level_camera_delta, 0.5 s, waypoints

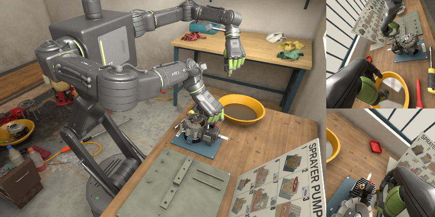R 164 516 601, -2 100 4, 83 4 -56, 2, tips 18 34 106, 18 57 108, 7 44 63, -10 42 56, -22 41 51. L 280 429 845, 0 100 1, -3 -1 100, 19, tips 15 -23 124, 15 -71 126, 6 -43 74, -10 -40 66, -21 -39 60. Base. Camera 1476, -1 60 80, 100 2 0

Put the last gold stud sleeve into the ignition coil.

R499502500500500500498t501504498i501496498m500500500r500500500l501499501 L500500500500500500501t499500500i500500500m500500500l501500499 B500500500
